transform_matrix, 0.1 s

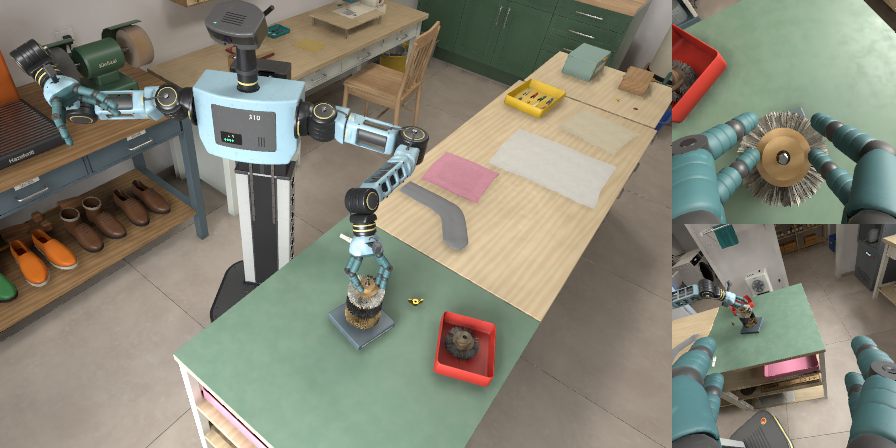R 416 -286 505, 44 78 -44, 78 -58 -25, 112, tips 19 -66 131, 19 66 131, -19 66 131, -19 -66 131. L 520 437 189, 51 23 -83, 41 -91 0, 44, tips 19 30 131, 19 -30 131, -19 -30 131, -19 31 131. Base. Camera 1348 393 1158, -73 -5 -68, -13 99 7
right matrix: 0.448 0.778 0.441 0.416 0.236 -0.578 0.781 -0.286 0.862 -0.246 -0.443 0.505; gripper: 0.112; thumb: 0.019 -0.066 0.131; index: 0.019 0.066 0.131; middle: -0.019 0.066 0.131; ring: -0.019 -0.066 0.131
left matrix: 0.755 0.409 0.513 0.520 0.339 -0.913 0.229 0.437 0.561 0.001 -0.828 0.189; gripper: 0.044; thumb: 0.019 0.030 0.131; index: 0.019 -0.030 0.131; middle: -0.019 -0.030 0.131; ring: -0.019 0.031 0.131
base: 0.000 0.000 0.000

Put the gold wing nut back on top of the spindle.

right matrix: 0.447 0.778 0.441 0.415 0.236 -0.578 0.781 -0.286 0.863 -0.245 -0.442 0.505
left matrix: 0.745 0.469 0.473 0.518 0.399 -0.883 0.247 0.440 0.534 0.005 -0.846 0.215; ring: -0.019 0.030 0.131
